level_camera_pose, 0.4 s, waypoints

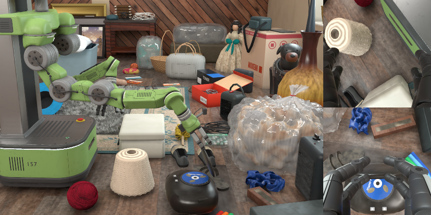R 187 641 1554, 57 82 7, 13 0 -99, 21, tips 18 -19 147, 18 19 147, -18 21 147, -18 -21 147. L -269 608 1890, -1 90 -44, -76 28 59, 126, tips 18 74 147, 18 -74 147, -18 -74 147, -18 74 147. Camera 931, 0 30 96, 100 0 0
R547660639557582507513500401021t500500500i500500500m500500500r500500500 L433652722499590456424528559126t500500500i500500500m500500500r500500500

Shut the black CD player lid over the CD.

R535666637554584507513500401022m500493498r500506498
